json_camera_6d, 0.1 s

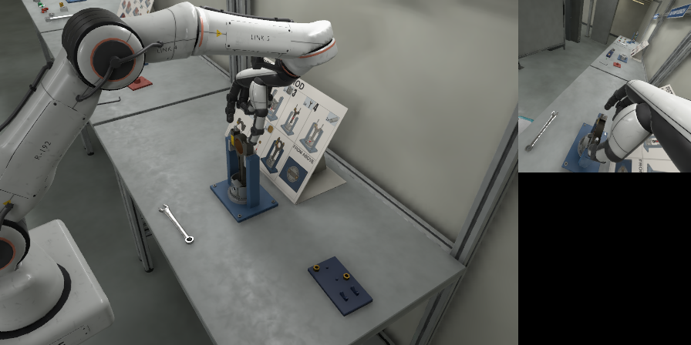R -44 -117 1022, -26 84 48, -52 -54 66, 63, tips 21 9 176, 22 124 178, 9 62 105, -14 57 93, -31 56 83. Base. Camera 778, 0 -79 -62
{"arm": {"position": [-0.044, -0.117, 1.022], "rotation": [-0.813, 0.075, -0.577, -0.519, -0.540, 0.663], "gripper": 0.063, "thumb": [0.021, 0.009, 0.176], "index": [0.022, 0.124, 0.178], "middle": [0.009, 0.062, 0.105], "ring": [-0.014, 0.057, 0.093], "little": [-0.031, 0.056, 0.083]}, "base": [0.000, 0.000, 0.000]}

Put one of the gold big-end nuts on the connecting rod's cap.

{"arm": {"position": [-0.044, -0.135, 1.007], "rotation": [-0.813, 0.071, -0.578, -0.519, -0.540, 0.663], "gripper": 0.064, "thumb": [0.022, 0.008, 0.176], "index": [0.022, 0.124, 0.178], "middle": [0.009, 0.062, 0.104], "ring": [-0.014, 0.057, 0.094], "little": [-0.030, 0.056, 0.084]}, "base": [0.000, 0.000, 0.000]}
